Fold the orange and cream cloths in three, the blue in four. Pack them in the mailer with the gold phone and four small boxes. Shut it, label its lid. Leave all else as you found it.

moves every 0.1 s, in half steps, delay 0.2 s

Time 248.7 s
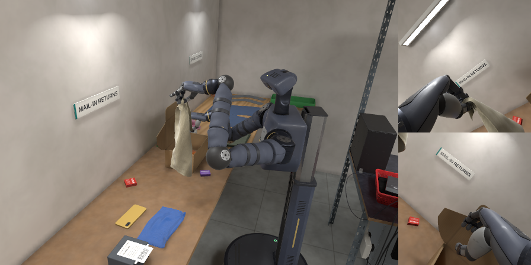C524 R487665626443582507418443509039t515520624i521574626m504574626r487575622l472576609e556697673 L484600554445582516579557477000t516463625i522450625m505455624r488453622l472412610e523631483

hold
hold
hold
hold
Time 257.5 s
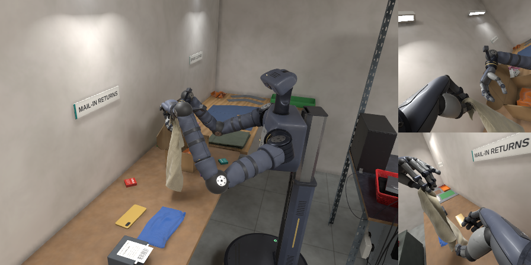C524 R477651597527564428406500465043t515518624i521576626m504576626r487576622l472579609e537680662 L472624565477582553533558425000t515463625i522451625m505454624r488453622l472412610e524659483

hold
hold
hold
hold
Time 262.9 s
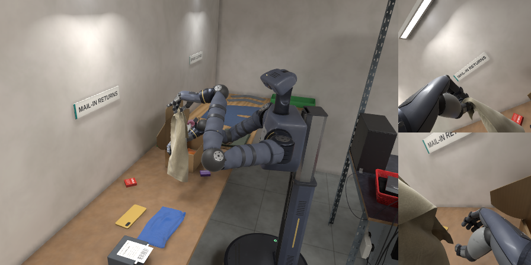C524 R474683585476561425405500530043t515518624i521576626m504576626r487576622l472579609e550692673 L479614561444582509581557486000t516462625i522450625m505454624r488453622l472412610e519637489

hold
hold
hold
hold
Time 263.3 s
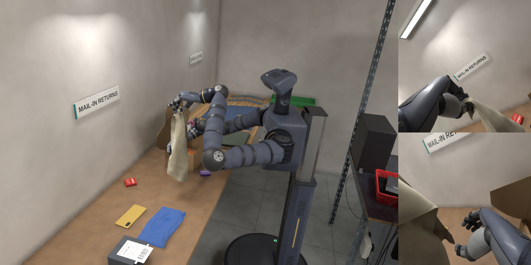C524 R474683585476561425405500530043t515518624i521576626m504576626r487576622l472579609e548686678 L479614561444582509581557486000t516462625i522450625m505454624r488453622l472412610e519637489

R496506490
R492514480
R491518474
R489518474
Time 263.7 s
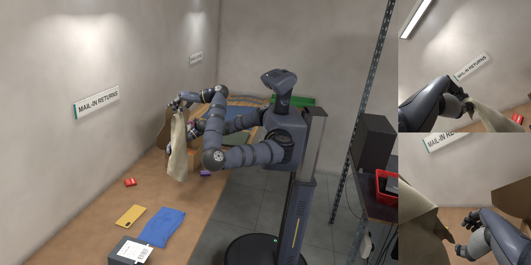C524 R474684584476561425405500530043t515518624i521576626m504576626r487576622l472579609e548686677 L479614561444582509581557486000t516462625i522450625m505454624r488453622l472412610e519637489

R491516474
R492516476
R491516474
R489518474
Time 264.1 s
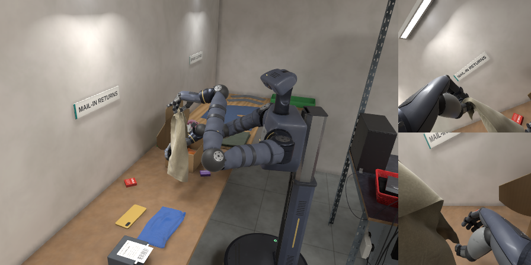C524 R472688578476561425405500530043t515518624i521576626m504576626r487576622l472579609e547688672 L479614560444582509581557486000t516462625i522450625m505454624r488453622l472412610e519637489

R489518474e492502480
R492516478
R496506486
hold
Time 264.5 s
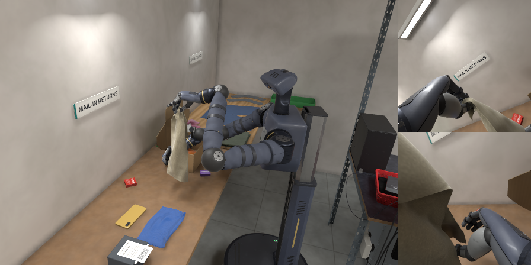C524 R469692572476561425405500530043t515518624i521576626m504576626r487576622l472579609e545690666 L479614560444582509581557486000t516462625i522450625m505454624r488453622l472412610e519637489

R500500500
hold
hold
hold
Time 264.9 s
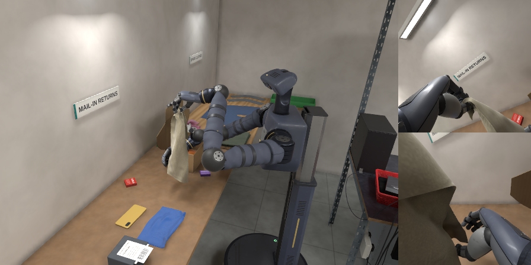C524 R469692572476561425405500530043t515518624i521576626m504576626r487576622l472579609e544690665 L479614561444582509581557486000t516462625i522450625m505454624r488453622l472412610e519637489

hold
hold
Rt500502500i500498500m500498500r500498500l500498500
Rt500505500i500494500m500494500r500495500l500494500
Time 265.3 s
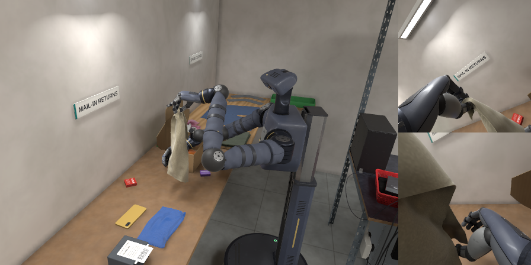C524 R469692572476561425405500530043t515518624i521576626m504576626r487576622l472579609e544690665 L479614561444582509581557486000t516462625i522450625m505454624r488453622l472412610e519637489

hold
Rt500504500i500494500m500494500r500495500l500494500
Rt500504500i500494500m500494500r500495500l500494500
Rt500504500i500494500m500494500r500495500l500495500
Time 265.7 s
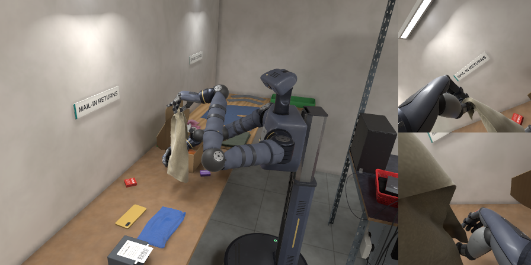C524 R469692572476561425405500530033t515522624i521570626m504570626r487571621l472573609e544690665 L479614561444582509581557486000t516462625i522450625m505454624r488453622l472412610e519637489

Rt500504500i500494500m500494500r500495500l500495500
Rt500504500i500494500m500494500r500495500l501495500
Rt500504500i500494500m500494500r500495500l501495500
Rt500505500i500494500m500494500r500495500l500495500
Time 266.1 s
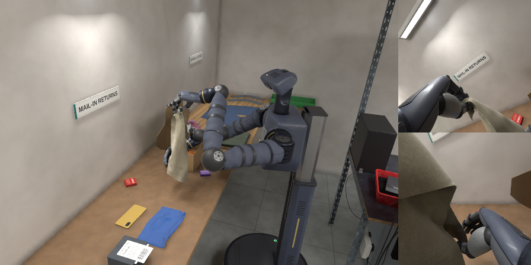C524 R469692572476561425405500530022t515526624i521563626m504564626r487566622l472567609e544690665 L479614561444582509581557486000t516462625i522450625m505454624r488453622l472412610e519637489

Rt500505500i500494500m500494500r500495500l500495500
Rt500505500i500494500m500494500r500495500l500495500
Rt500505500i500493499m500494499r500495500l500495500
Rt500505500m500495499r500495500l500495500
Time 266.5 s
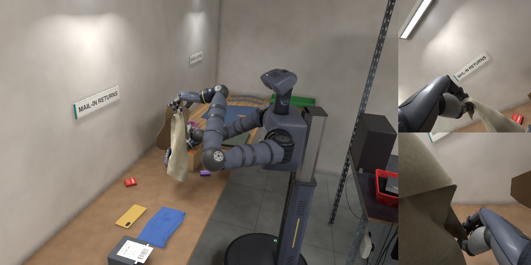C524 R469692572476561425405500530010t515531624i521556626m504556626r487560622l472561609e544690665 L479614561444582509581557486000t516462625i522450625m505454624r488453622l472412610e519637489

Rt500505500r500495500l500495500
Rt500505500i500498500m500497500r500495500l500495500
Rt500505500i500496499m500495500r500495500l500495500
Rt500506500r500494500l500495500
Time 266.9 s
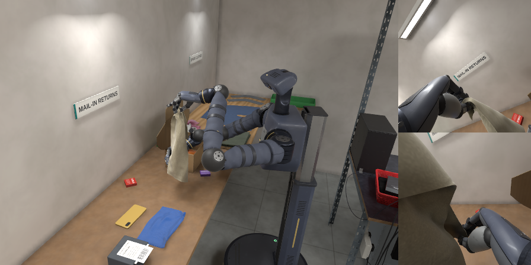C524 R469692572476561425405500530000t515537625i521551625m504551625r487553622l472554609e544690665 L479614561444582509581557486000t516462625i522450625m505454624r488453622l472412610e519637489

Rt500507500
Rt500507498i499498499m500498499
Rt502518493i498492497m501495497
Rt503529487i498485494m501491496
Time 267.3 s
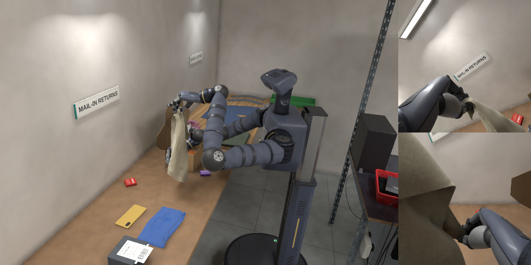C524 R469692572476561425405500530000t515539626i522551626m503549626r487547622l472549609e544690665 L479614561444582509581557486000t516462625i522450625m505454624r488453622l472412610e519637489

Rt504535483i498482492m502490495
hold
Rm501490494
Ri496481491
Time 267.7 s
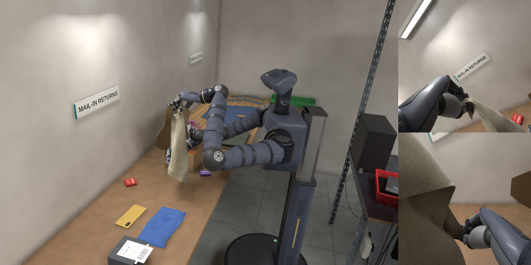C524 R469692572476561425405500530000t516542625i524550626m506549627r487547622l472549609e544690665 L479614561444582509581557486000t516462625i522450625m505454624r488453622l472412610e519637489

hold
hold
hold
hold
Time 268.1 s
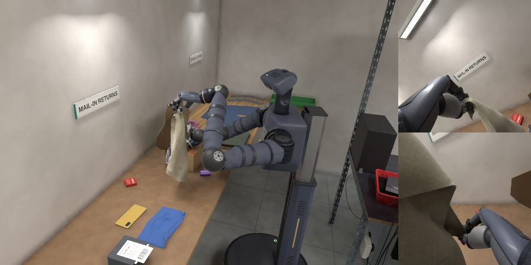C524 R469692572476561425405500530000t517542625i523552626m508549627r487547622l472549609e544690665 L479614561444582509581557486000t516462625i522450625m505454624r488453622l472412610e519637489

hold
hold
hold
hold
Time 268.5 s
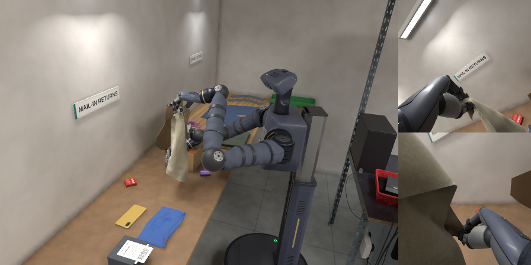C524 R469692572476561425405500530000t517542625i523552626m508549627r487547622l472549609e544690665 L479614561444582509581557486000t516462625i522450625m505454624r488453622l472412610e519637489

hold
hold
hold
hold
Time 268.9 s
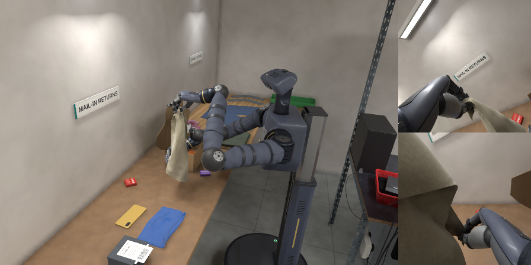C524 R469692572476561425405500530000t517542625i523552626m508549627r487547622l472549609e544690665 L479614561444582509581557486000t516462625i522450625m505454624r488453622l472412610e519637489

hold
hold
hold
hold
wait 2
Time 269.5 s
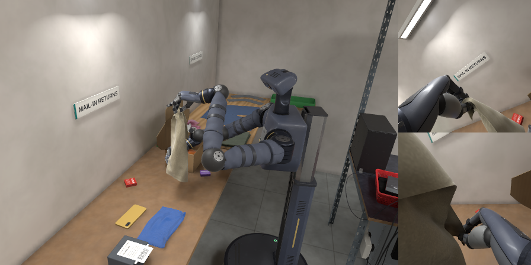C524 R469692572476561425405500530000t517542625i522552626m508549627r487547622l472549609e544690665 L479614561444582509581557486000t516462625i522450625m505454624r488453622l472412610e519637489

hold
hold
hold
hold
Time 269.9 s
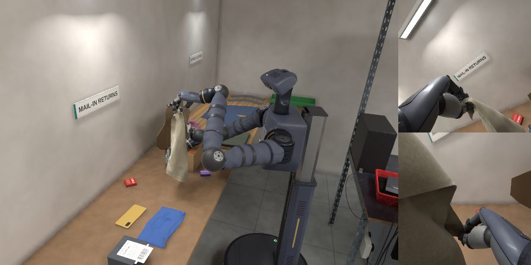C524 R469692572476561425405500530000t517542625i523552626m508549627r487547622l472549609e544690665 L479614561444582509581557486000t516462625i522450625m505454624r488453622l472412610e519637489

hold
hold
hold
hold
hold
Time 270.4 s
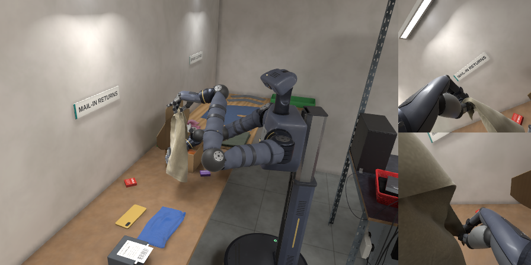C524 R469692572476561425405500530000t517542625i523552626m508549626r487547622l472549609e544690665 L479614561444582509581557486000t516462625i522450625m505454624r488453622l472412610e519637489

hold
hold
hold
hold
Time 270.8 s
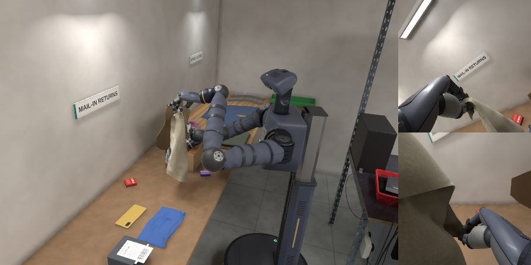C524 R469692572476561425405500530000t517542625i523551626m508549626r487547622l472549609e544690665 L479614561444582509581557486000t516462625i522450625m505454624r488453622l472412610e519637489

hold
hold
hold
hold
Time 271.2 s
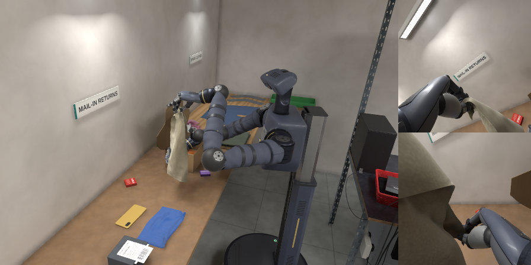C524 R469692572476561425405500530000t518542625i523552626m507548626r487547622l472549609e544690665 L479614561444582509581557486000t516462625i522450625m505454624r488453622l472412610e519637489

hold
hold
hold
hold
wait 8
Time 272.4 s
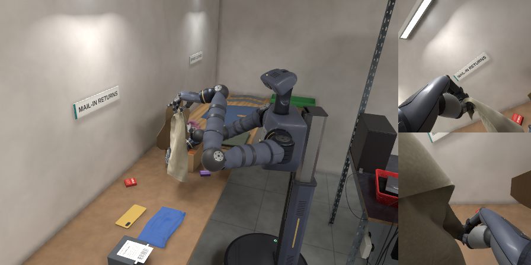C524 R469692572476561425405500530000t518542625i523552626m507548626r487547622l472549609e544690665 L479614561444582509581557486000t516462625i522450625m505454624r488453622l472412610e519637489

hold
hold
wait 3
R514496502502500500500 L482508492498506496500
R528492503504500500500 L464518485498512492500
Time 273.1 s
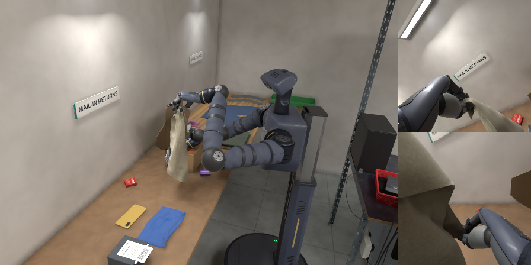C524 R469692572476561425405500530000t518542625i523552626m507547625r487547622l472549609e544690665 L479614561444582509581557486000t516462625i522450625m505454624r488453622l472412610e519637489

R532492503506502500500 L458522481498516490500
R532492503506502498500 L458524481498518490500
R532492503 L458522481498516492500
R532490503504500498500 L458522483496516492500
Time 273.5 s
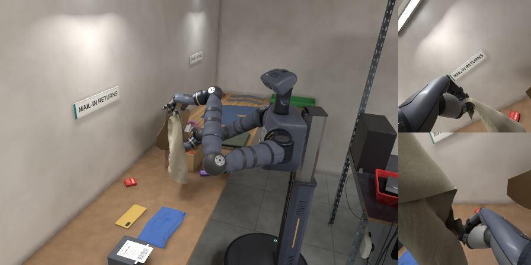C524 R474691572476564427405500531000t518542625i523552626m507547625r487547622l472549609e545690667 L472618558450586513583552477000t516462625i522450625m505454624r488453622l472412610e521642484

R534490503506502498500 L460520483496516492500
R534490503e498494506 L460520483498516492500
R532492501504500500500 L458522483498516490500
R530492503506500500500 L458522483496516490500
